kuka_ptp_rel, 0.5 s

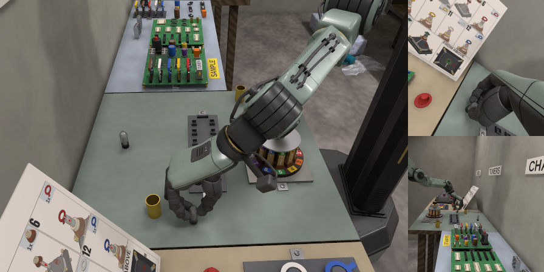R joints -61 44 42 -33 -67 64, 517 595 47, 0 0 -100, 100 9 0, 9, tips 20 41 148, 31 70 150, 8 68 150, -13 49 71. Torso joints 670. Camera 454 967 572, 9 -74 -66, -99 -12 1

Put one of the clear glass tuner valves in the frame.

PTP_REL {A1 1.46, A2 -11.65, A3 25.11, A4 2.60, A5 -10.79, A6 -8.58}
GRIP(0.0)
SET_thumb({thumb_x 0.1, thumb_y 4.8, thumb_z -1.9})
SET_index({index_x -0.3, index_y -0.9, index_z 0.1})
SET_middle({middle_x -0.5, middle_y -1.0, middle_z -1.2})
SET_ring({ring_x 0.0, ring_y 1.1, ring_z -3.3})
